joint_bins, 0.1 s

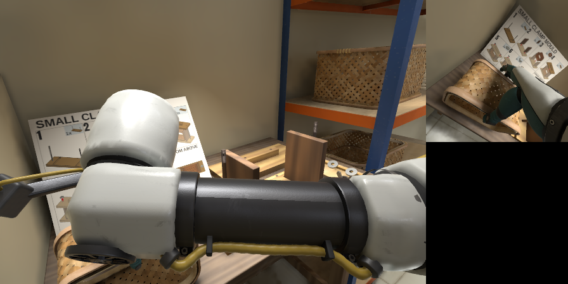R joints 32 4 64 -30 -70 56, 592 -354 126, 4 -5 -100, 60 -80 7, 96, tips 16 -10 122, 26 125 112, 3 115 122, -14 125 114, -28 104 103. Torso joints 436. Base. Camera 436 -78 379, 1 -93 -36, -100 1 -6

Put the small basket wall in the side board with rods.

128 128 128 128 128 128 255 128 128 128 128 128 128 128 128 128 128 128 128 128 128 128 128 128 128 128
